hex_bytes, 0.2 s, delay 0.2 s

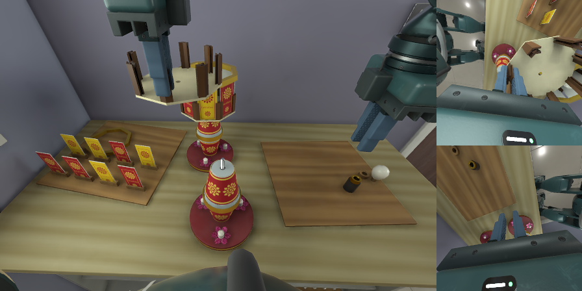R 246 200 242, 1 100 0, -14 0 -99, 15. L -80 114 267, -1 100 0, 6 0 100, 12. Base. Head 6 41. Camera 483, 0 66 75, 100 0 0

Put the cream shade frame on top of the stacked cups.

800800800800800800DCF6F36E595480F805951FF8800800800800800
